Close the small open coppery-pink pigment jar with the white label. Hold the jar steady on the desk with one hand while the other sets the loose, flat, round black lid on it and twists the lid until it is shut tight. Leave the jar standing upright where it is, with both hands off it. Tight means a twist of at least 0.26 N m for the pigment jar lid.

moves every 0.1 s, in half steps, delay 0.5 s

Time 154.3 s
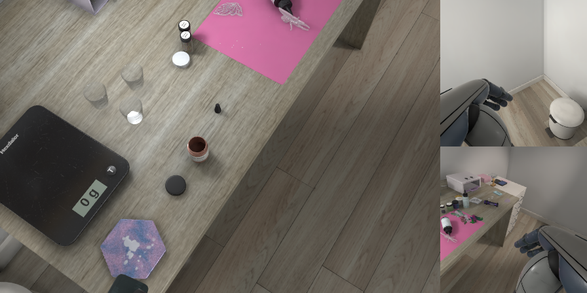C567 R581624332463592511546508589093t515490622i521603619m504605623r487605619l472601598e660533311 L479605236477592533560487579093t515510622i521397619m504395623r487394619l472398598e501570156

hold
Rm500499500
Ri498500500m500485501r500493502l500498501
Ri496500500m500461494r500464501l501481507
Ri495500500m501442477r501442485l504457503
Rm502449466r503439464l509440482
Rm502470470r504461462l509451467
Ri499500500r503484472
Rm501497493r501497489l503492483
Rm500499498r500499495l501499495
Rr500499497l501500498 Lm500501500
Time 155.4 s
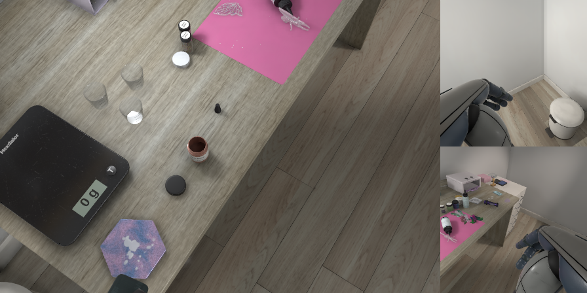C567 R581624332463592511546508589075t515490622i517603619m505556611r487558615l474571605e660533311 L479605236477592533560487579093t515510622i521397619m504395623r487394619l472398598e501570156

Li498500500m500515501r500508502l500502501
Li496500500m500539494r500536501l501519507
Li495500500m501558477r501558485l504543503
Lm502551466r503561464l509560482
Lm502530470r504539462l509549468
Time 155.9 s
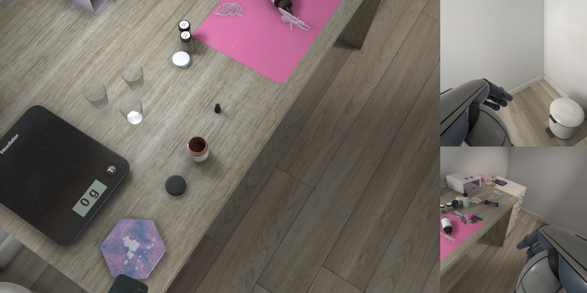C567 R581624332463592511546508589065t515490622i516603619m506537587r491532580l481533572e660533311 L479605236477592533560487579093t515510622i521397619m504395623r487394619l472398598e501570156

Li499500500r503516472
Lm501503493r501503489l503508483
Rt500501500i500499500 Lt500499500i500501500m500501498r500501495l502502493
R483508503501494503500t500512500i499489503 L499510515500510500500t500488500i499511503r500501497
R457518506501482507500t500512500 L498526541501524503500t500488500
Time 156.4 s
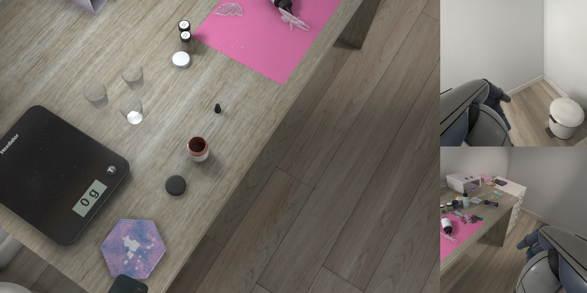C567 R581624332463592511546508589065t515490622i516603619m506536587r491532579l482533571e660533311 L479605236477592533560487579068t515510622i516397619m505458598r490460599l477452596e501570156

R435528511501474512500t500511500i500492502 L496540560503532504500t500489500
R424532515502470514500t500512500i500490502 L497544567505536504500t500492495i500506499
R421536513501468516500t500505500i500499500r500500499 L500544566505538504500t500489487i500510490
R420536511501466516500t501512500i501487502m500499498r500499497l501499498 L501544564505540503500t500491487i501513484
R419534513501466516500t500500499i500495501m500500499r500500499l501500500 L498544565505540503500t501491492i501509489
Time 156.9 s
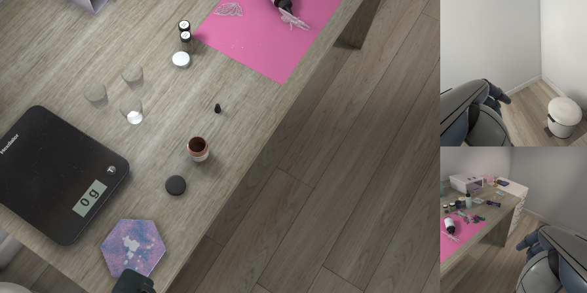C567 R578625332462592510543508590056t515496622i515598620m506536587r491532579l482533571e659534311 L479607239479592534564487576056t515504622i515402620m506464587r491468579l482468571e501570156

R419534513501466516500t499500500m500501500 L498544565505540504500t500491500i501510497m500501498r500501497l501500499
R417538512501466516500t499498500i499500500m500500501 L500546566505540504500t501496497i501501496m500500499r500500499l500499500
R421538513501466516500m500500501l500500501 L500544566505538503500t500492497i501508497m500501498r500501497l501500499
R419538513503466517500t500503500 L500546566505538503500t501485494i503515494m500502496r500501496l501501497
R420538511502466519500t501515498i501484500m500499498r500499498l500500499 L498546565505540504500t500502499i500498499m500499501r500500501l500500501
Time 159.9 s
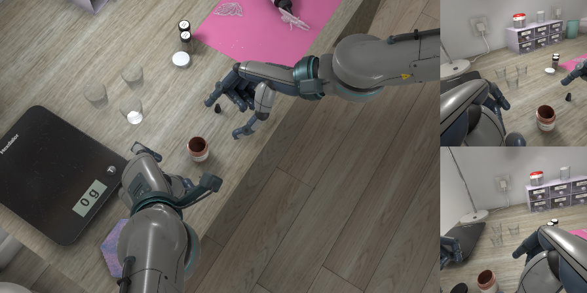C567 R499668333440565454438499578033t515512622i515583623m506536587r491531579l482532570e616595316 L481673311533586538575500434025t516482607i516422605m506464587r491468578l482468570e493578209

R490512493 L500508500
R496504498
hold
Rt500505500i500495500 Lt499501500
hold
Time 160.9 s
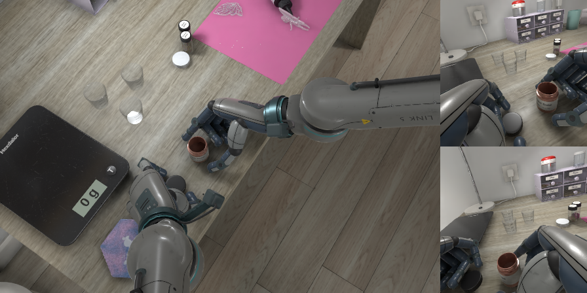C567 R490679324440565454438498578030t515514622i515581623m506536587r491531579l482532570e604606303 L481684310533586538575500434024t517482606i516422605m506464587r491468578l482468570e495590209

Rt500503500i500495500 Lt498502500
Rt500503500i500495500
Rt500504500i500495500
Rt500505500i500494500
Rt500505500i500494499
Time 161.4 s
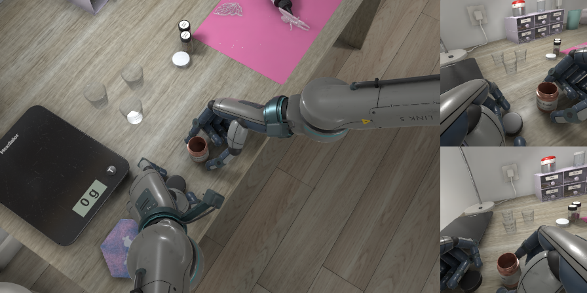C567 R490679324440566454438498578023t515517622i515574623m506536587r491531579l482532570e604606303 L481684310533586538575500434024t517482606i516422605m506464587r491468578l482468570e495590209

Rt500502500i500498500
Rt501508498i501492499m500499498r500500498l501500499
Rt501515496i502485497m500498496r500499496l501499496
Rt501519494i503480495m500498496l502499496
Rt501520494i503480495m500498496r500499496l502499496
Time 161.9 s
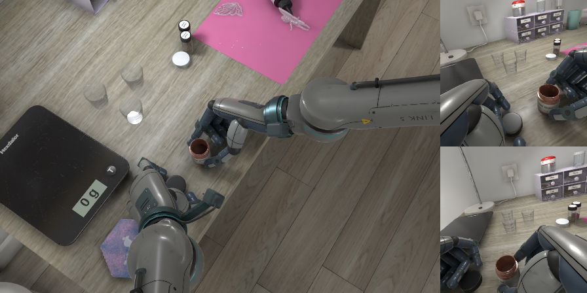C567 R490679324440566454438498578015t515522622i515567623m506536587r491531579l482532570e604606303 L481684310533586538575500434025t516482607i516422605m506464587r491468578l482468570e495589209

Rm500498496r500499496l502500496
Rm500498496r500499496l501499496
Ri503480495m501499496r500499496l501499496
Rt502520494m501499496r500499496l500499496
Rm500499496r500499496
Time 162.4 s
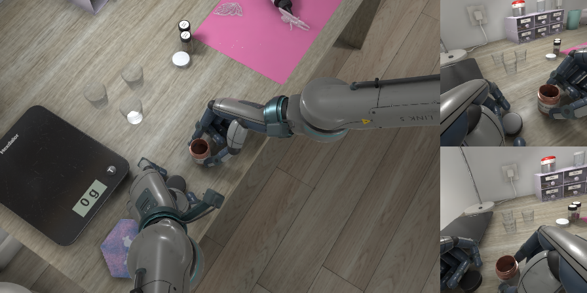C567 R490679324440566454438498578012t515523622i515565623m506534583r491530575l483531567e604606303 L481684310533586538575500434025t516482607i516422605m506464587r491468578l482468570e495589209

Rt502521494m500499496r500499496l500500498
Rm500499496r500499496l500501498
hold
Rt502522494i503481495m500500497r500500496l500501499 Lt499502499
hold
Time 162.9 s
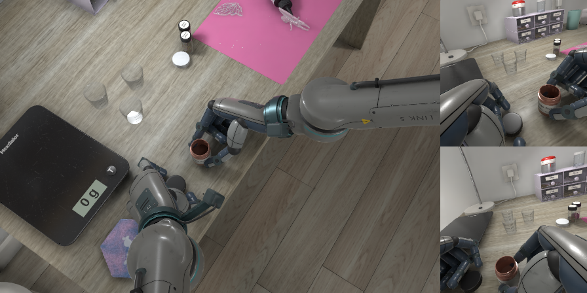C567 R490679324440565454438498578011t514522622i516564622m507532577r492529570l484530560e604606303 L481684310533586538575500434025t516482607i516422605m506464587r491468578l482468570e495589209

hold
Rm500501498r500501498
hold
hold
hold
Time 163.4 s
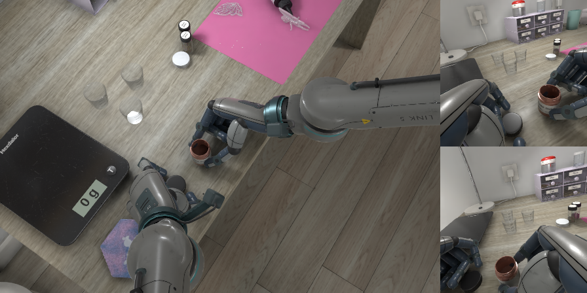C567 R490679324440565454438498578010t514522622i516563622m507531572r492528566l483531557e604606303 L481684310533586538575500434025t516483606i516422605m506464587r491468578l482468570e495589209

hold
hold
hold
hold
hold
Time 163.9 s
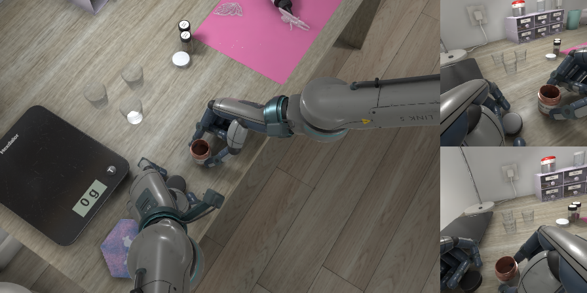C567 R490679324440566454438498578011t514522622i516563622m507532570r492529565l483531557e604606303 L481684310533586538575500434025t516483606i516422605m506464587r491468578l482468570e495589209

hold
hold
hold
hold
hold
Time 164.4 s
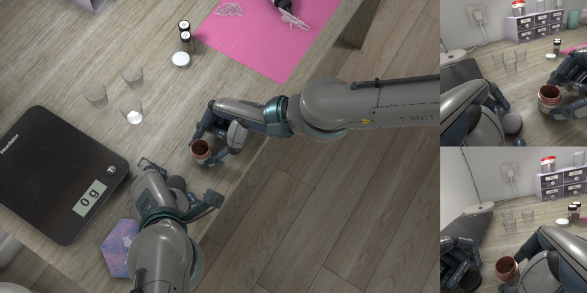C567 R490679324440565454438498578011t514522622i516563622m507532570r492529565l483531557e604606303 L481684310533586538575500434025t516483606i516422605m506464587r491468578l482468570e495589209

hold
hold
Lt500502499
hold
hold
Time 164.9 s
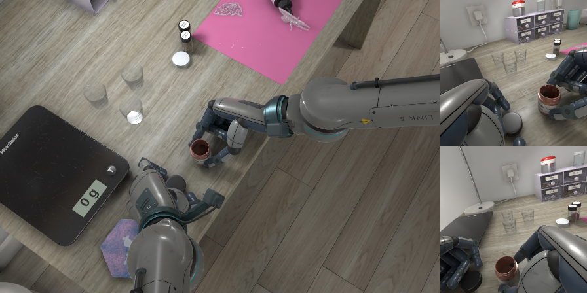C567 R490679324440565454438498578011t514522622i516563622m507532570r492529565l483531557e604606303 L481684310533586538575500434025t516483606i516422605m506464587r491468578l482468570e495589209

hold
hold
hold
hold
hold
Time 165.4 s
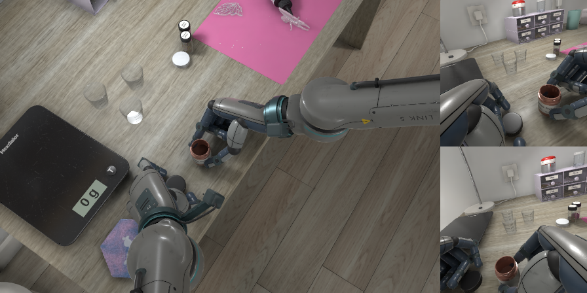C567 R490679324440566454438499578011t514522622i516563622m507532570r492529565l483531557e604606303 L481684310533586538575500434025t516483606i516422605m506464587r491468578l482468570e495589209

hold
Lt499501499
hold
hold
hold
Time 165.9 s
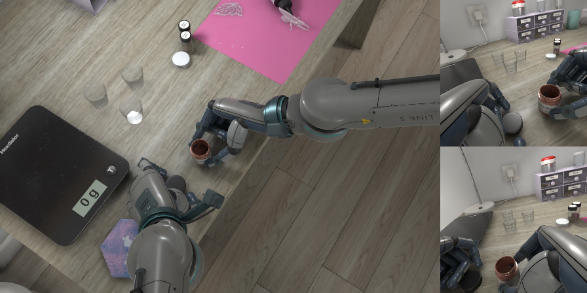C567 R490679324440566454438498578011t514522622i516563622m507532570r492529565l483531557e604606303 L481684310533586538575500434025t516483606i516422605m506464587r491468578l482468570e495590209

hold
hold
Lt499502500
hold
hold
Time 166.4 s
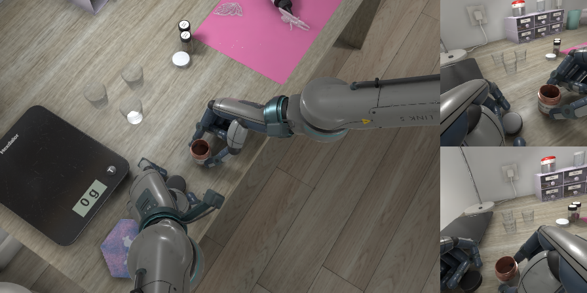C567 R490679324440566454438498578011t514522622i516563622m507532570r492529565l483531557e604606303 L481684310533586537575500434025t516482606i516422605m506464587r491468578l482468570e495590209

hold
hold
hold
hold
hold
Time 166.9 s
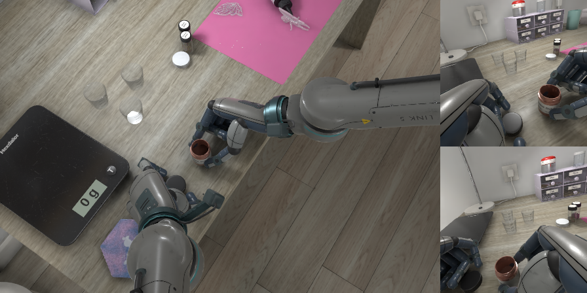C567 R490679324440565454438499578011t514522622i516563622m507532570r492529565l483531557e604606303 L481684310533586538575500434025t516483606i516422605m506464587r491468578l482468570e495589209

hold
hold
hold
hold
Lt499501499
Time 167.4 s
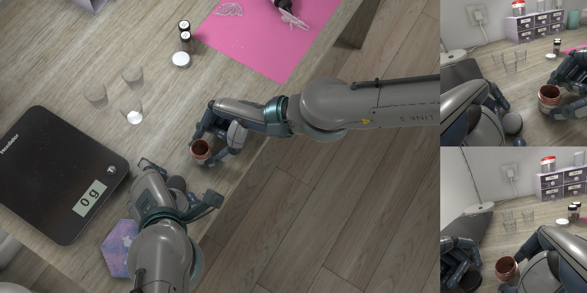C567 R490679324440566454438498578011t514522622i516563622m507532570r492529565l483531557e604606303 L481684310533586538575500434025t516483607i516422605m506464587r491468578l482468570e495589209

hold
hold
hold
hold
hold
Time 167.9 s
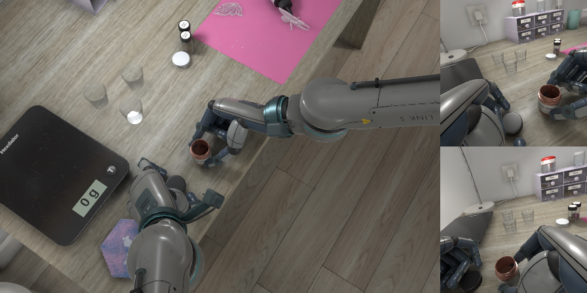C567 R490679324440566454438499578011t514522622i516563622m507532570r492529565l483531557e604606303 L481684310533586538575500434025t516483607i516422605m506464587r491468578l482468570e495589209

hold
hold
hold
hold
hold
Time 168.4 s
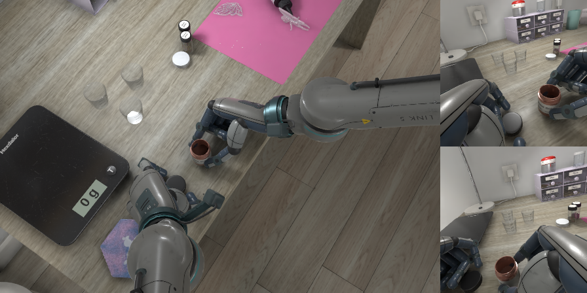C567 R490679324440566454438498578011t514522622i516563622m507532570r492529565l483531557e604606303 L481684310533586537575500434025t516482606i516422605m506464587r491468578l482468570e495590209

hold
hold
hold
hold
hold
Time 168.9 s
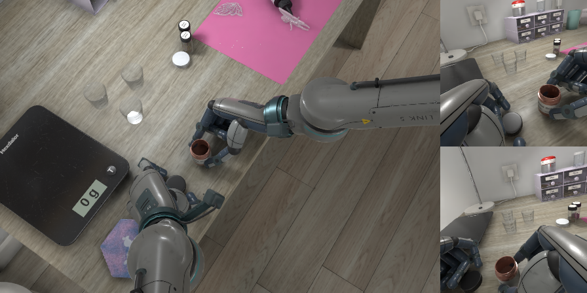C567 R490679324440566454438498578011t514522622i516563622m507532570r492529565l483531557e604606303 L481684310533586537575500434025t516482606i516422605m506464587r491468578l482468570e495589209

hold
hold
Lt499502500
hold
hold
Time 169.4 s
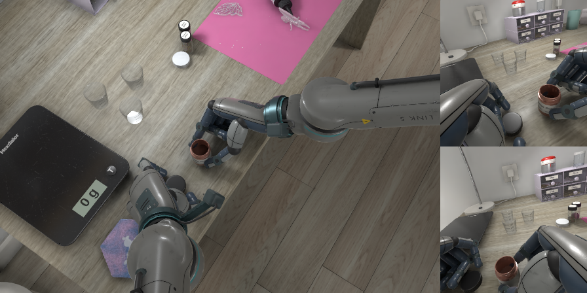C567 R490679324440566454438498578011t514522622i516563622m507532570r492529565l483531557e604606303 L481684310533586537575500434025t516482606i516422605m506464587r491468578l482468570e495590209

hold
hold
hold
hold
hold
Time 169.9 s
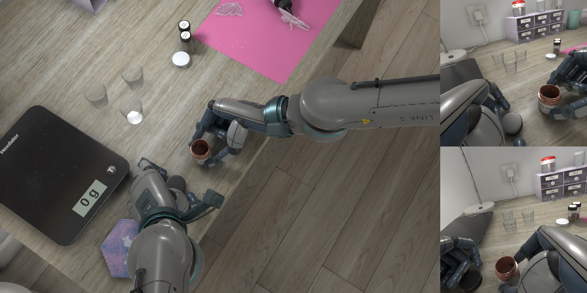C567 R490679324440565454438498578011t514522622i516563622m507532570r492529565l483531557e604606303 L481684310533586538575500434025t516483607i516422605m506464587r491468578l482468570e495589209

Lt499501499
hold
hold
hold
hold
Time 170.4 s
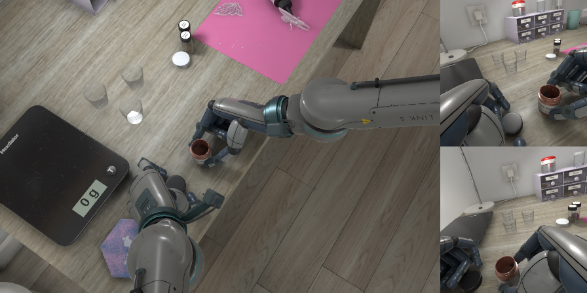C567 R490679324440566454438498578011t514522622i516563622m507532570r492529565l483531557e604606303 L481684310533586538575500434025t516483607i516422605m506464587r491468578l482468570e495589209

hold
hold
hold
hold
hold
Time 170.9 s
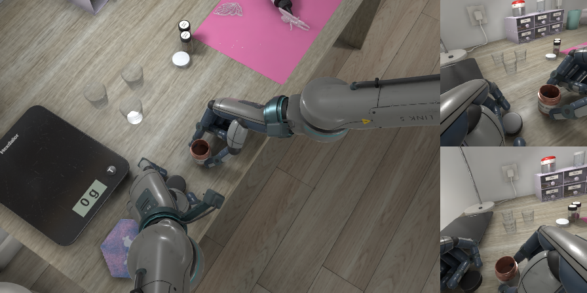C567 R490679324440566454438498578011t514522622i516563622m507532570r492529565l483531557e604606303 L481684310533586537575500434025t516483606i516422605m506464587r491468578l482468570e495589209

hold
Lt499501500
hold
hold
hold
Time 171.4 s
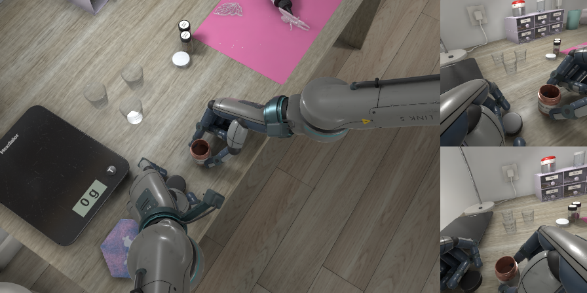C567 R490679324440566454438498578011t514522622i516563622m507532570r492529565l483531557e604606303 L481684310533586537575500434025t516483606i516422605m506464587r491468578l482468570e495589209

hold
hold
hold
Lt500496498i500505500
hold
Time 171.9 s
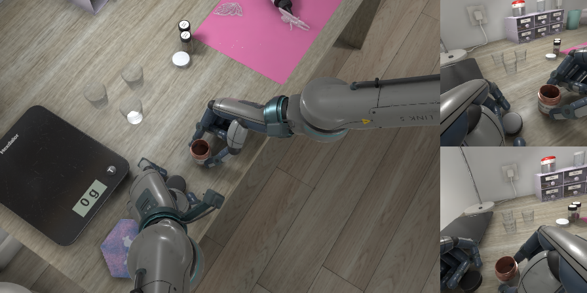C567 R490679324440566454438498578011t514522622i516563622m507532570r492529565l483531557e604606303 L481684310533586537575500434025t516483606i516422605m506464587r491468578l482468570e495589209

Lt501496498i501505500
Lt501496499i501505500
Lt501495499i501505500
Li500505500
Lt500497500i500505500
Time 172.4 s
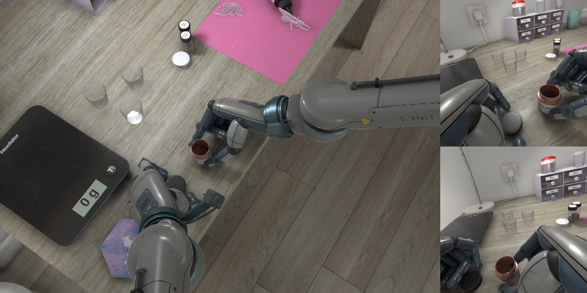C567 R490679324440566454438498578011t514522622i516563622m507532570r492529565l483531557e604606303 L481684310533586537575500434022t516481606i516424605m506464586r491468578l482468570e495589209

Lt499500500i500502499r500500499
Lt500497499i501504498m500501497r500501496l501500498
Lm500502496l502501496
L500498500t501494498i501505498m500502496r500501496
L500492500m500502496r500501496l502500496
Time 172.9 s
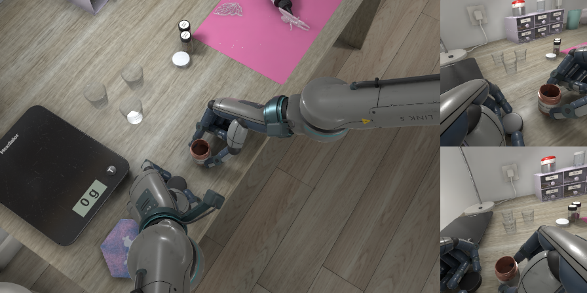C567 R490679324440566454438499578011t514522622i516563622m507532570r492529565l483531557e604606303 L481684310533586538575500434014t517475604i517430605m506464586r491468578l482468570e495590209

L500480500500498500500m500502496r500501496l501501496
L500462500500492500500m500501496r500501496l501501496
L501446503500486500500t500496499i500505499m501501496r500501496l501501496
L506436507500484500500m501501496r500501496e492466483
L507442512500486500500t500498500i500503500m500501496r500501496e495472491
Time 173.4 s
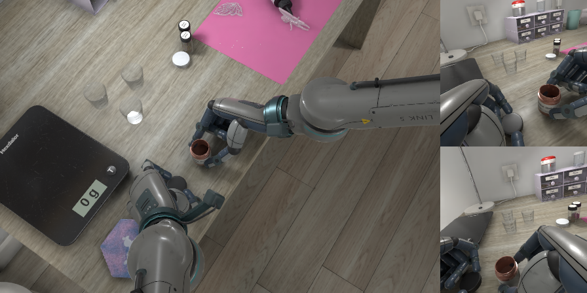C567 R490679324440565454438499578011t514522622i516563622m507532570r492529565l483531557e604606303 L481684310533586538575500434012t517475604i518431605m506466582r492469575l483469566e495590209

L512462521500488500500t500500501i500501501m499498505r500499503l499499505e499484506
L510484520498490499500t500497501i500504501m499495511r499498509l499498511e502498514
Lt500496501i500504500l499498510e502498510
L501500503i501505499m500497506
Lt500496500i501505499r500499501
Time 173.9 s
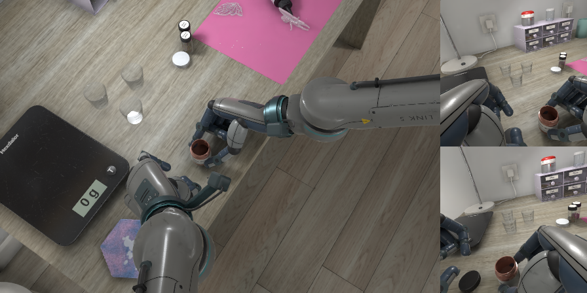C567 R490679324440566454438499578011t514522622i516563622m507532570r492529565l483531557e604606303 L482671311529586541581500442004t517471603i518436604m507468576r492471569l484470560e493583205

R500500500 Lt500497500i501505499
Lt500497500i501505499
Lt500497500
Lt500497499i500502499
Lt500496499
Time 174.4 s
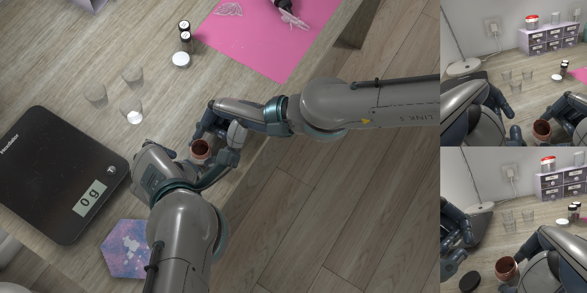C567 R490679324440566454438499578011t515522622i516563622m507532570r492529565l483531557e604606303 L483667314527587542584500446000t517467604i519441604m506464586r491469578l482468570e493581207

Lt500496500
hold
Lt500497500
hold
Lt500497500
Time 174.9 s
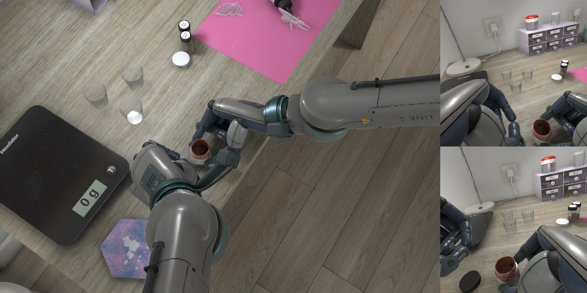C567 R490679324440566454438499578011t515522622i516563622m507532570r492529565l483531557e604606303 L483667314527587542584500446000t517461604i520447603m506464586r491468579l482468570e493581207

Lt501500498i501502499m500501499r500501498l500500499
Lm500502496r500501496l501500497
Li500503498l501501497
Lt500499499m500502496r500501496l501501497
Li500502499m500501496r500501496l501500497
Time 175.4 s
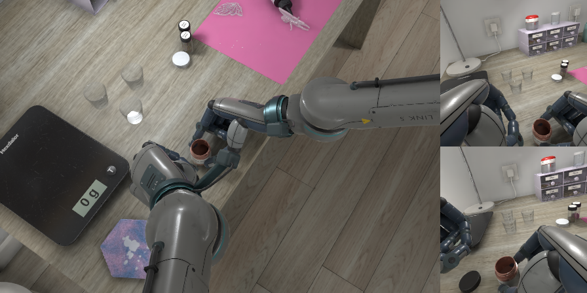C567 R490679324440566454438499578011t515522622i516563622m507532570r492529565l483531557e604606303 L483667314527587542584500446000t517458605i520446603m506463586r491468579l482468570e493581207

Lr500501496
Lm500500497r500501496
hold
Lt500498499r500500497
hold
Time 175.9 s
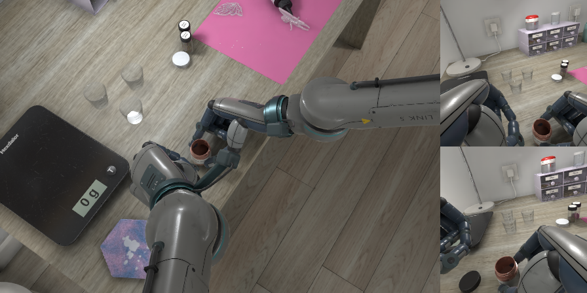C567 R490679324440566454438499578011t515522622i516563622m507532570r492529565l483531557e604606303 L483667314527587542584500446000t518460603i520448602m506466582r491470575l483469566e493581207

hold
hold
hold
hold
hold
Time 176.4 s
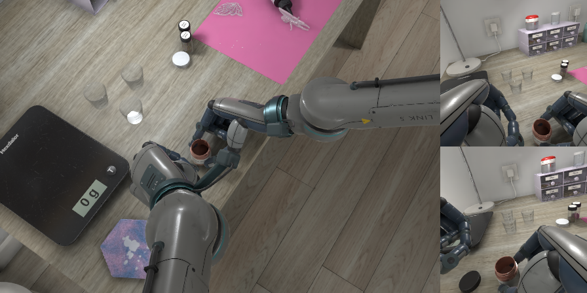C567 R490679324440566454438499578011t515522622i516563622m507532570r492529565l483531557e604606303 L483667314527587542584500446000t517460604i520448602m507466579r492470571l483469563e493581207

hold
hold
hold
hold
hold
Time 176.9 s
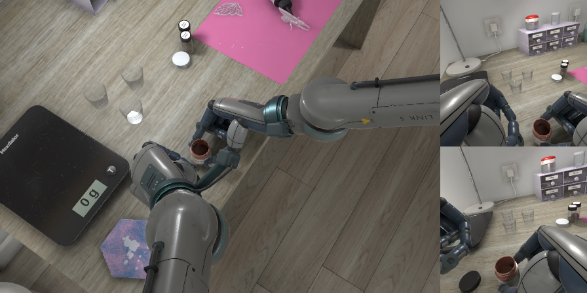C567 R490679324440566454438499578011t515522622i516563622m507532570r492529565l483531557e604606303 L483667314527587542584500446000t517460604i520448602m507466579r492470571l483469563e493581207

hold
hold
hold
hold
hold
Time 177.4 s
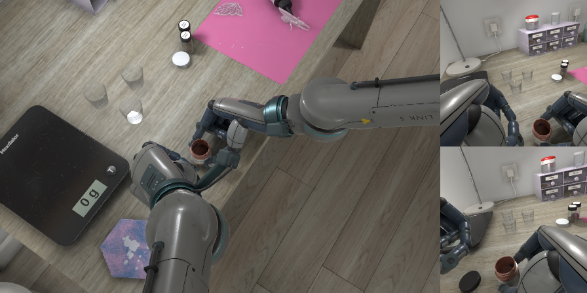C567 R490679324440566454438499578011t515522622i516563622m507532570r492529565l483531557e604606303 L483667314527587542584500446000t517460604i520448602m507466579r492470571l483469563e493581207

hold
hold
hold
hold
hold
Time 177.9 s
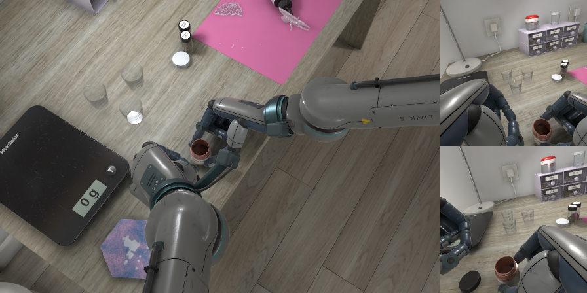C567 R490679324440566454438499578011t515522622i516563622m507532570r492529565l483531557e604606303 L483667314527587542584500446000t517460604i520448602m507466579r492470571l483469563e493581207

hold
hold
hold
hold
hold
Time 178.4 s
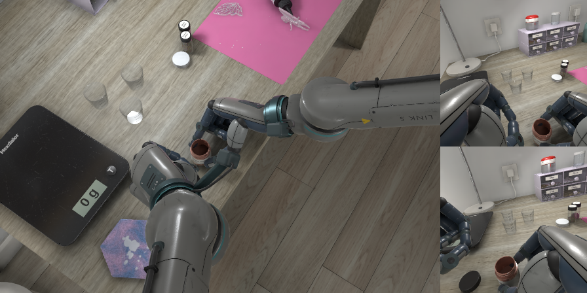C567 R490679324440566454438499578011t515522622i516563622m507532570r492529565l483531557e604606303 L483667314527587542584500446000t517460604i520448602m507466579r492470571l483469563e493581207

hold
hold
L494504493500502500500t500499500i500499500r500500499
L491510487500504500500t499508503i498490502m500500502r500500502l500500502
L491516487500506500500t499518503i497479503m500499503r500500504
